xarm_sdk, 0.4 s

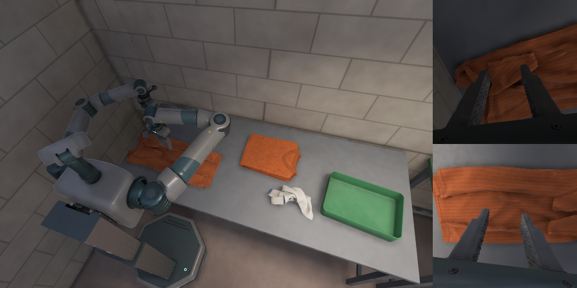R 433 -46 292, 0 -1 -100, 24 97 0, 48. L 656 172 234, 0 1 -100, -23 -97 -1, 48. Base. Camera -151 -667 1342, 52 27 -81, 33 -94 -10
right.set_servo_cartesian([433.3, -46.2, 292.2, -179.7, 0.3, 166.3])
right.set_gripper_position(319)
left.set_servo_cartesian([655.9, 172.3, 234.3, -179.7, 0.1, -13.4])
left.set_gripper_position(320)
base.move(0.0, 0.0, 0.0)

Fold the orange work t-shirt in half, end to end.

right.set_servo_cartesian([420.7, -17.4, 297.1, -179.8, -0.2, 176.6])
left.set_servo_cartesian([666.2, 165.8, 237.8, -179.8, 0.0, -3.2])
